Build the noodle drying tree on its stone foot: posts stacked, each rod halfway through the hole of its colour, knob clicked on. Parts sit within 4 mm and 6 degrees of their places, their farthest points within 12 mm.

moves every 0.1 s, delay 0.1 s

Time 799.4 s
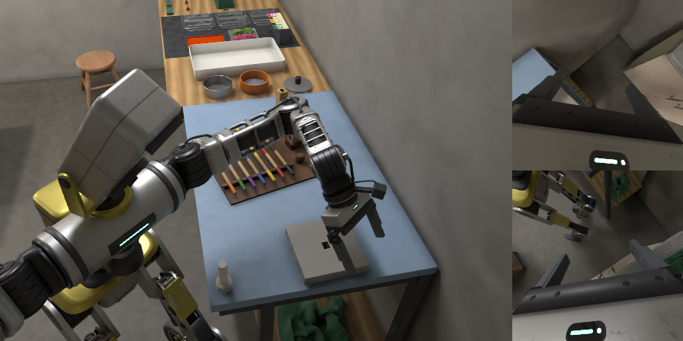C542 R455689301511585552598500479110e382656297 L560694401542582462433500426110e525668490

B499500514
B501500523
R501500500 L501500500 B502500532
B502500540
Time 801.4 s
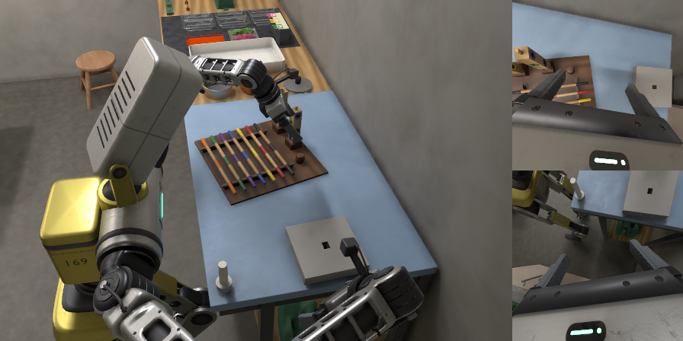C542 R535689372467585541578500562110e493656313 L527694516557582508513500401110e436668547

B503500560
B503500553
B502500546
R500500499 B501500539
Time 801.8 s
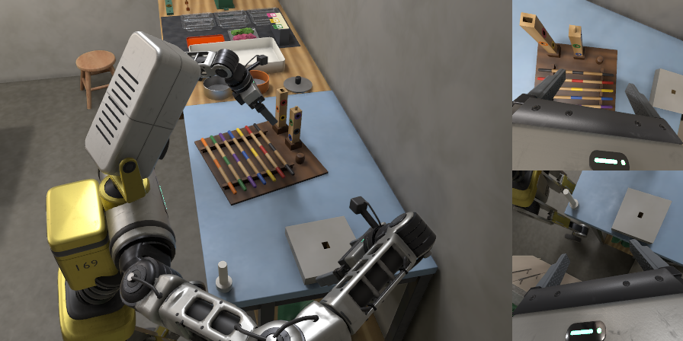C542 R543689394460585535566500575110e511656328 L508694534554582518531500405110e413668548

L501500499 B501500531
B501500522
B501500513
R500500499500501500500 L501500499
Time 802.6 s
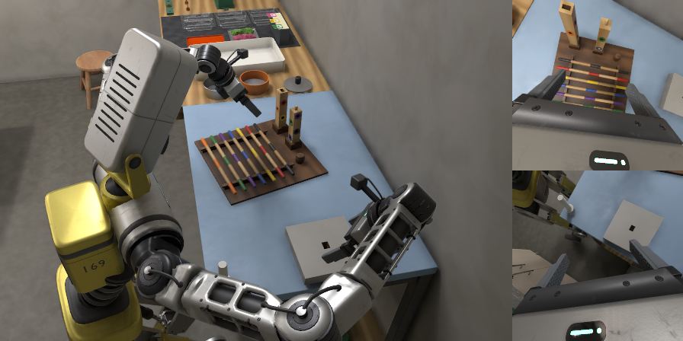C542 R545689406457585531558500581110e521656337 L497694542552582524541500409110e401668546

L501497503500500500460
L503493507500500500460
L507490515500500501464
L512490524
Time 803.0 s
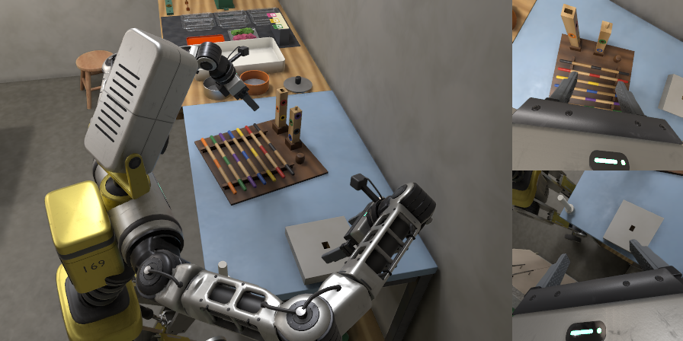C542 R545689406457585531558500581110e521656337 L497692544552582524541500409069e401668546

L517495534499500501500
L520502540
L521509542499501501500
L521514541
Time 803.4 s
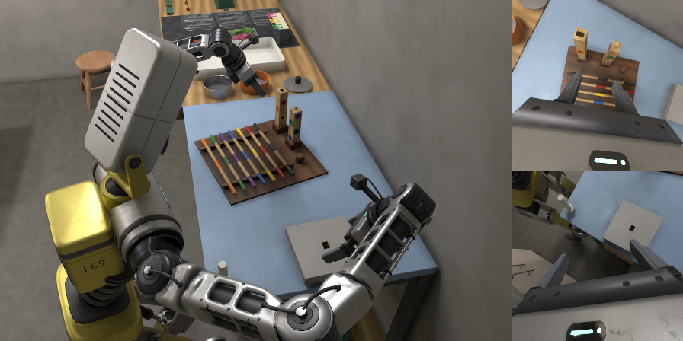C542 R545689406457585531558500581110e521656337 L505691559550583522541500409056e407667546

L521518538500500501500
L521520534500500501500
L518520527500500501500e522502498
L514518519e517501498
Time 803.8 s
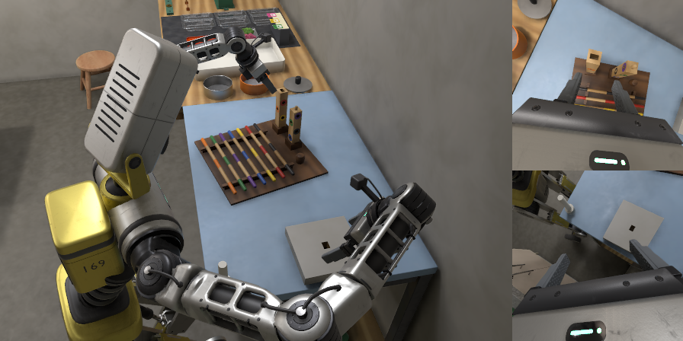C542 R545689406457585531558500581110e521656337 L513698574549585521540499408056e417668546

L509513510
L505507504
L501503501
L500501500
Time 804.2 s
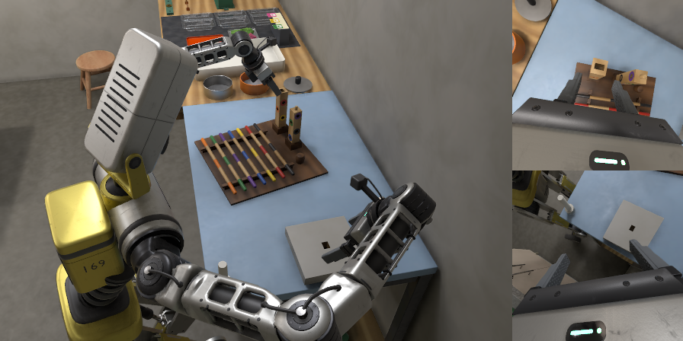C542 R545689406457585531558500581110e521656337 L517703578549585521540500408056e422669546

hold
hold
L502503501
L504507502
L508514503
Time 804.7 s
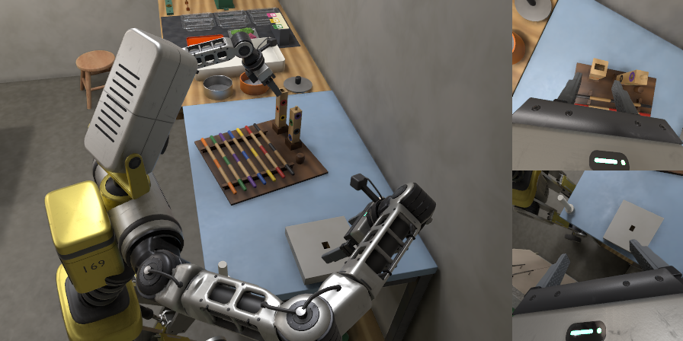C542 R545689406457585531558500581110e521656337 L517704578549585521540500408056e422669546

L511519505500500501500
L513521506
L512521505
L510518504
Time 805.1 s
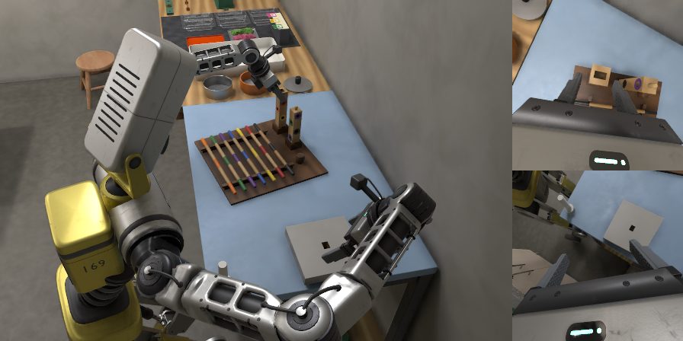C542 R545689406457585531558500581110e521656337 L522712581548585521540500408056e427671545

L508515504
L506510503
L503505501
L501502500
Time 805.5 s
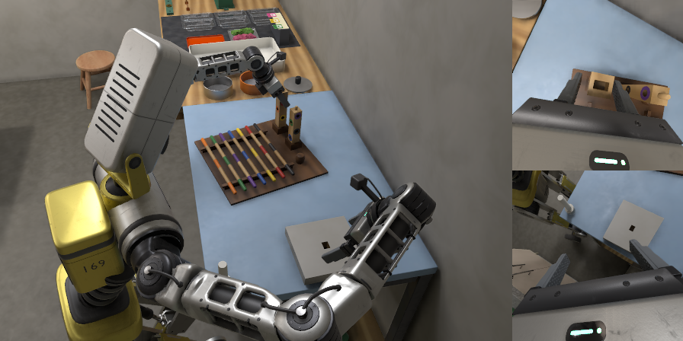C542 R545689406457585531558500581110e521656337 L525717582548585521540500408056e431674544

hold
hold
L500500500500500500460
L500499500500500500460
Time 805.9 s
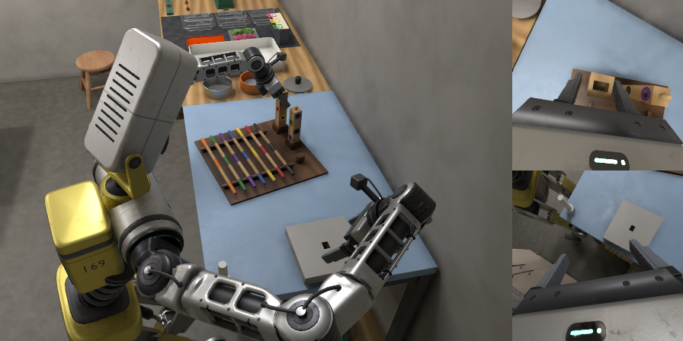C542 R545689406457585531558500581110e521656337 L525718582548585521540500408050e431674544

L500500500500500500466
hold
L500499500
L500495500
L500490500
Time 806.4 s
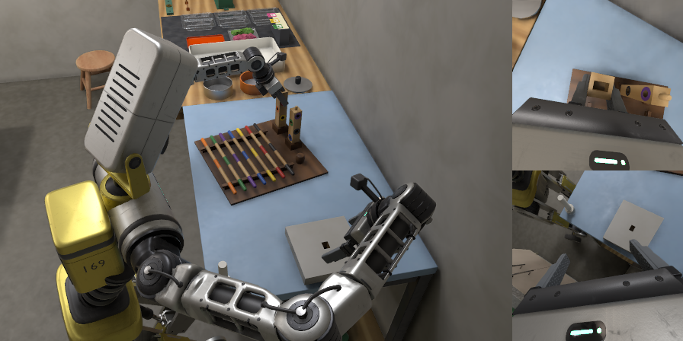C542 R545689406457585531558500581110e521656337 L525718582548585521540500408029e431674544

L500481500
L500475500
L501476500
L500484499e502491499
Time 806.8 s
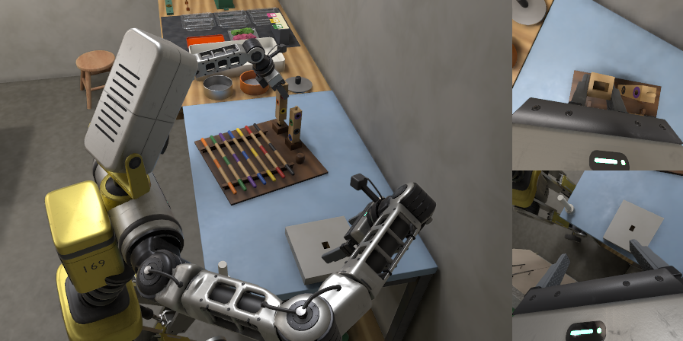C542 R545689406457585531558500581110e521656337 L525709582548585521540500408029e432672544

L500492500e500493499
hold
hold
hold
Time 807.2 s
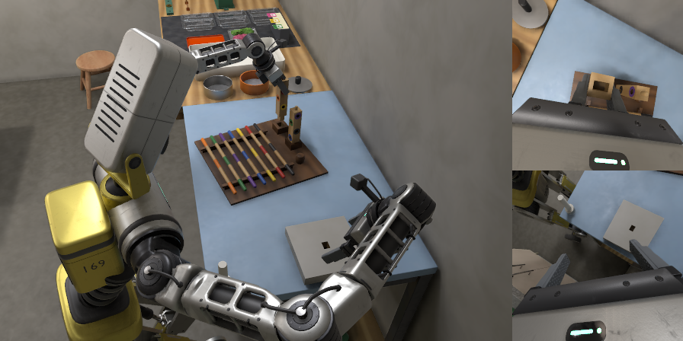C542 R545689406457585531558500581110e521656337 L525706582548585521540500408029e432669543

L497497497
L493493492
L489488483500501500500
L487485472500502500500
L489485461500502500500
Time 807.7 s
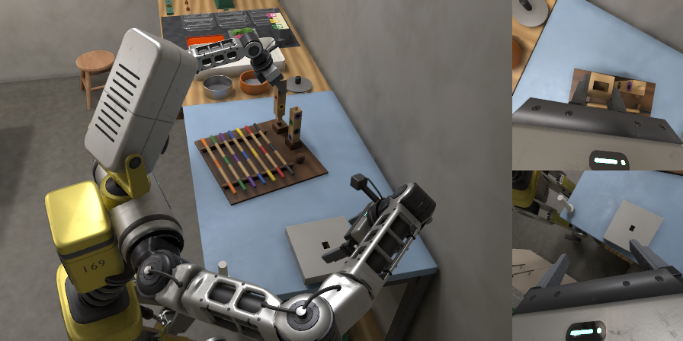C542 R545689406457585531558500581110e521656337 L522704578548585521540500408029e428668544

L493487453500502500500
L499490448500502500500
L503492446500502500500e502491498
L506494446e507490497
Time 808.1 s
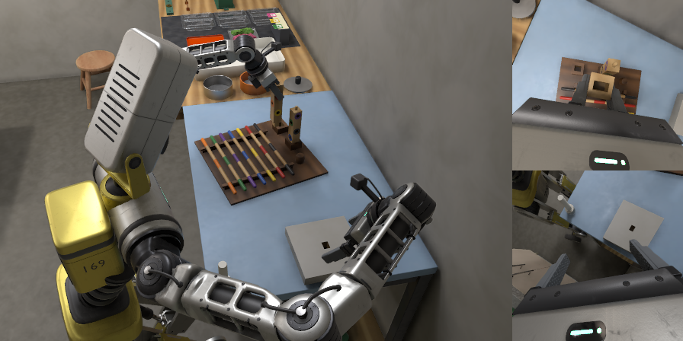C542 R545689406457585531558500581110e521656337 L519698560549585520537501407029e422667545

L507497446499502500500e512492496
L509499446499502500500
L511499446500502500500
L512499446500502500500
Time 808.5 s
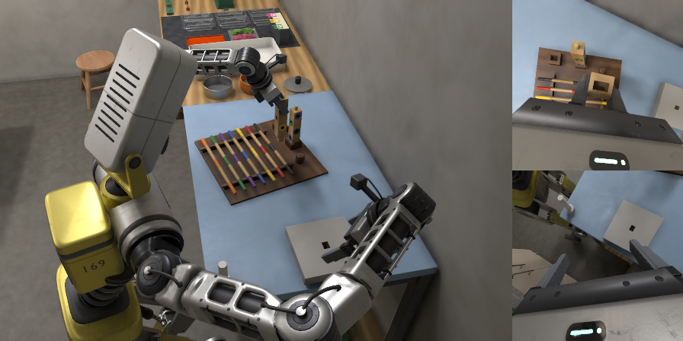C542 R545689406457585531558500581110e521656337 L523697537550585519535500406029e426663544

L512500447500502500500
L512501448500502500500e528490486
L513502447500502500500e530489483
L514502447499502500500e532492481
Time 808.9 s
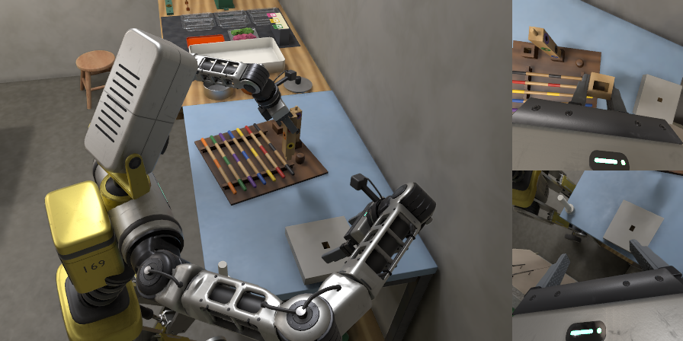C542 R545689406457585531558500581110e521656337 L528697514550585518533501405029e438660539

L514503447499502500500e533493478
L515504448500502500500
L515504448500502500500
L515505448500502500500
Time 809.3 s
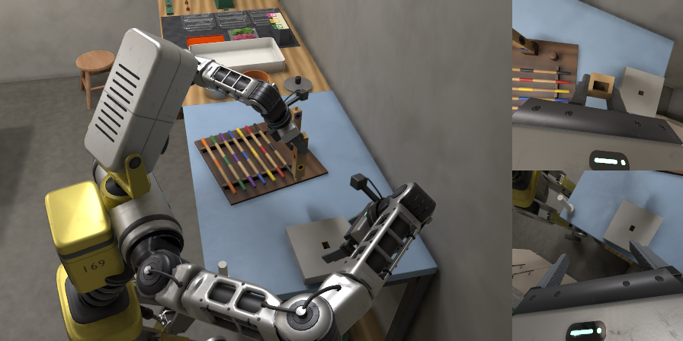C542 R545689406457585531558500581110e521656337 L534698492550585516530500405029e452657530

L516506448500502499500
L516507449500502499500e530499464
L517507449500502500500e527498462
L517510451500502500500e525502461
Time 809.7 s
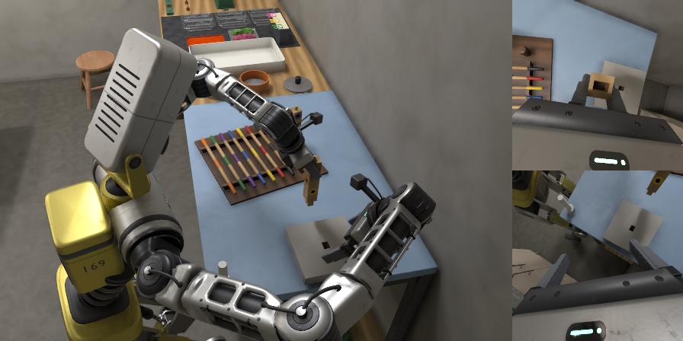C542 R545689406457585531558500581110e521656337 L541701470551585515527501404029e466656516

L517513453500502500500e522506461
L514515461500502499500e517507467
L511516471499502499500
L507514483
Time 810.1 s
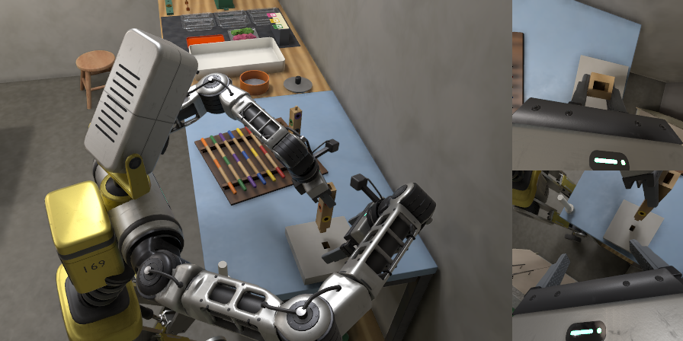C542 R545689406457585531558500581110e521656337 L548706450551585514525501403029e476658499

L504512492
L501508497
L500504500
hold
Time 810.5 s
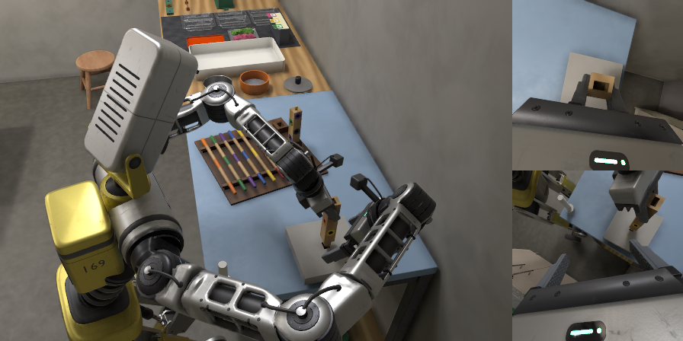C542 R545689406457585531558500581110e521656337 L550711445552585513524500403029e478661496

hold
L500500500
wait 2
L500501500
L500502500
L500504500
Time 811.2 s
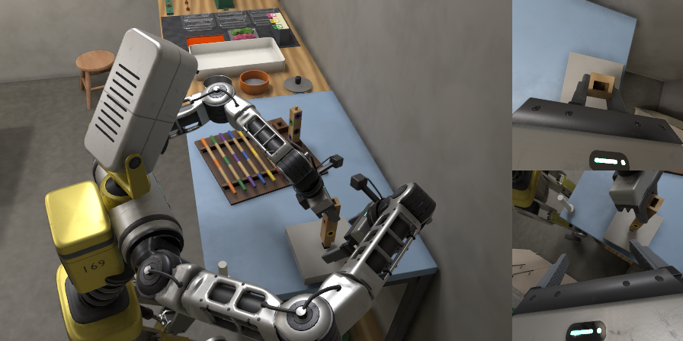C542 R545689406457585531558500581110e521656337 L550712445552585513524500403029e478661496

L500505500
L500505500
L500505500500500501500
L500505500
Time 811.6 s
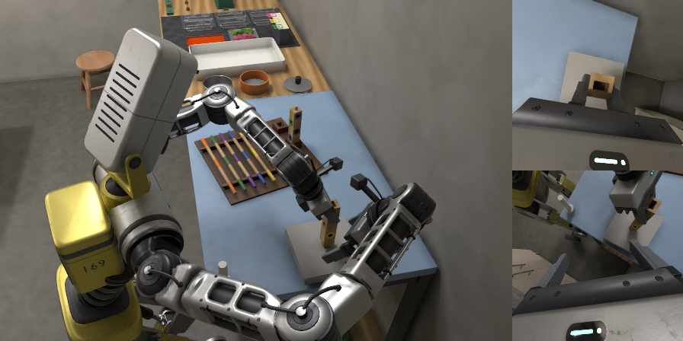C542 R545689406457585531558500581110e521656337 L550714445552585512524500403029e478663496

L500507500
L500508500
L500508500
L500509500
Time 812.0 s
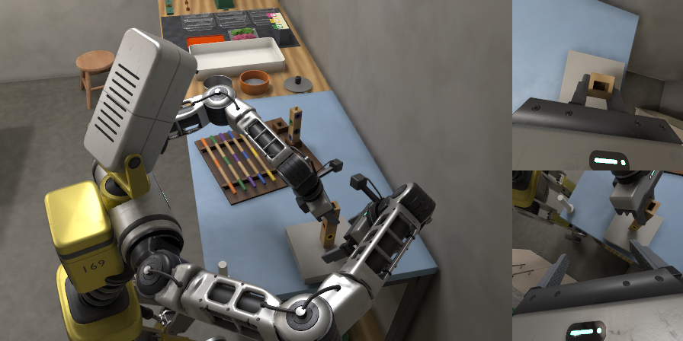C542 R545689406457585531558500581110e521656337 L550715445552585512524500403029e478663496

L500510500
L500511501
L500511501
L501510501
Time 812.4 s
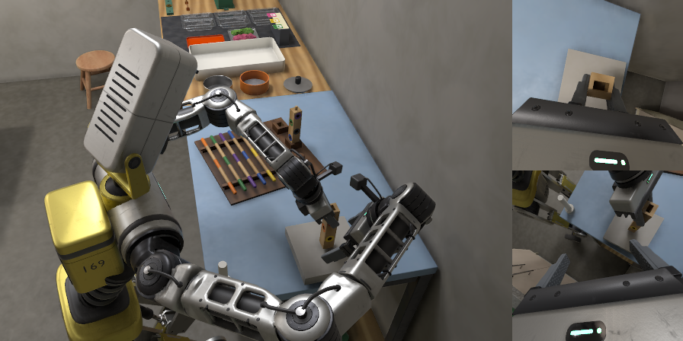C542 R545689406457585531558500581110e521656337 L550717445552585512524500403029e479665496

L501510501
L501510500
L500511500
L500514501
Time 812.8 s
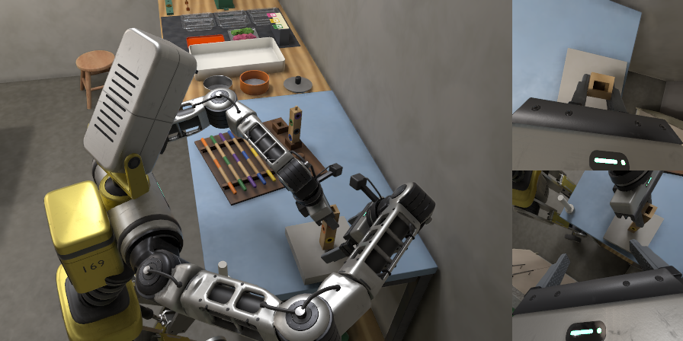C542 R545689406457585531558500581110e521656337 L551718445551585513524500403029e479665495

L501516501
L501519501
L501521501
L501523501
L501525501
L501527501
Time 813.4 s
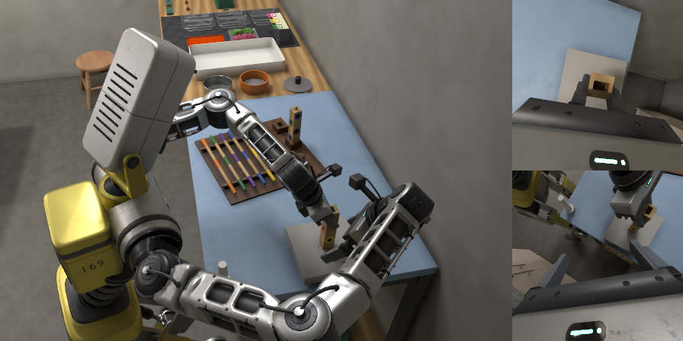C542 R544689406457585531558500581110e521656337 L551718445552585513524500403029e479666495

L501502501
hold
hold
L500502500
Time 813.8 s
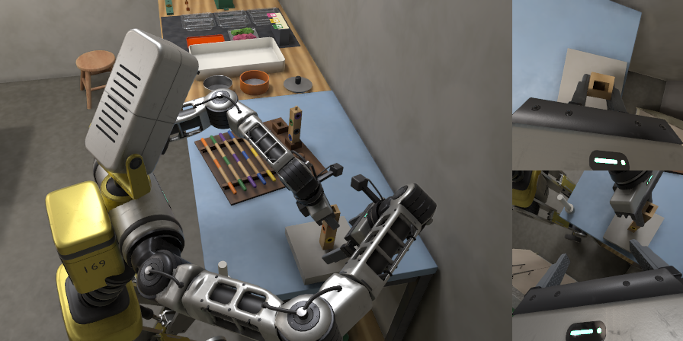C542 R545689406457585531558500581110e521656337 L551719445551585512524500403029e479666496

hold
hold
R500501500 L500500500
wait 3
L500500500500500500524
hold
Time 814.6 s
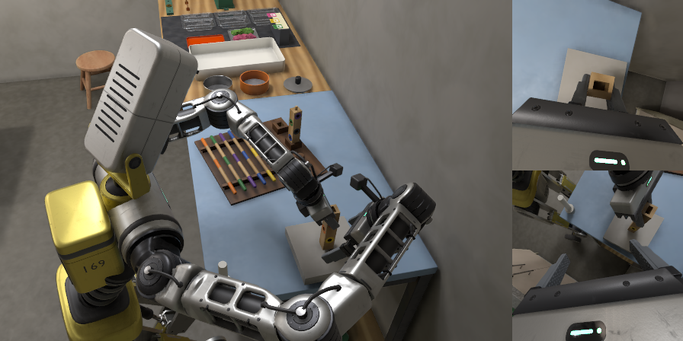C542 R545689406457585531558500581110e521656337 L551719445551585513524500403029e479666496

hold
hold
L499499500
L497497500
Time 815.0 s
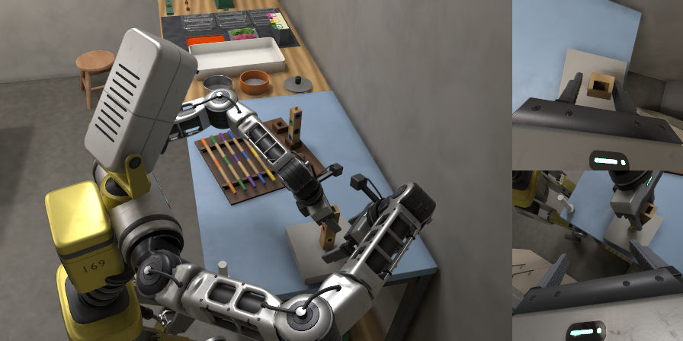C542 R545689406457585531558500581110e521656337 L551718445551585513524500403053e479666496

L493491499
L489482497
L485474497
L481469500501499500500
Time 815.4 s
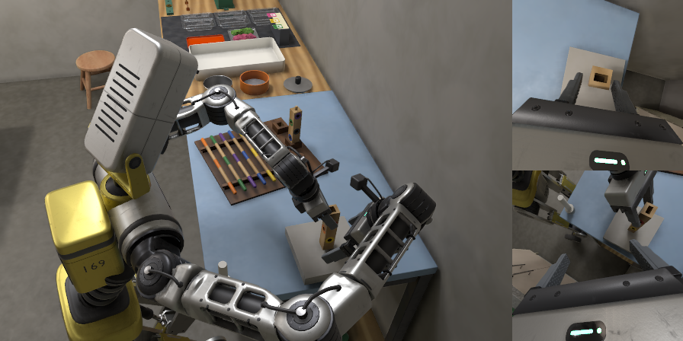C542 R545689406457585531558500581110e521656337 L547713444551585512524500403053e478664497

L480467507501499501503
L481470517500498501500
L483476529e483486527
L485482541500498500500e479489533
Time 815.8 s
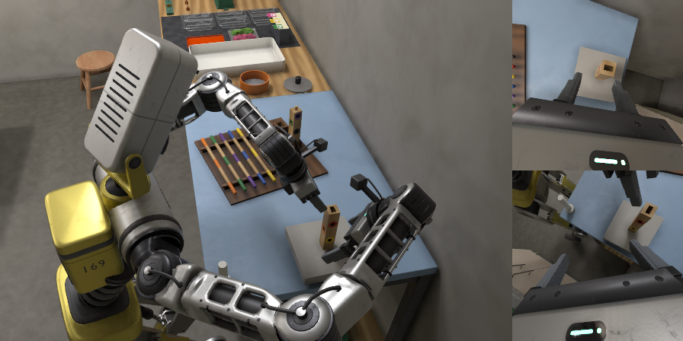C542 R545689406457585531558500581110e521656337 L539700449551585514526500403056e474657502

L487487548500497500500e476494537
L489493551500497500500e475501537
L491496552500497500500e473503535
L491499553500497500500
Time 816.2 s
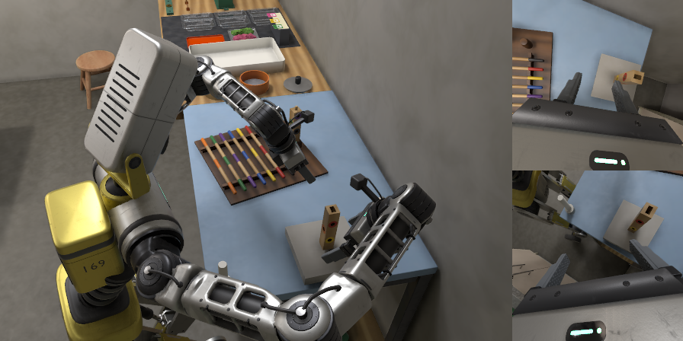C542 R545689406457585531558500581110e521656337 L533695469551585515529500404056e464654517

L492499553501497500500
L492500553
L493501553500497501500
L493503554500497501500e471507522
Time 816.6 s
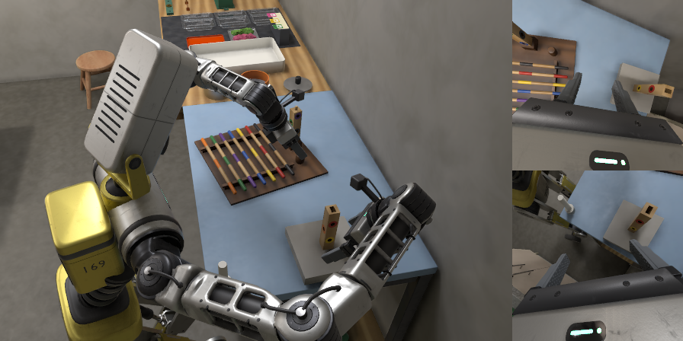C542 R545689406457585531558500581110e521656337 L530695492550585518532501405056e452657530

L494503553500497500500e470506520
L494503553500497500500
L495505553500497500500
L495506553501497500500
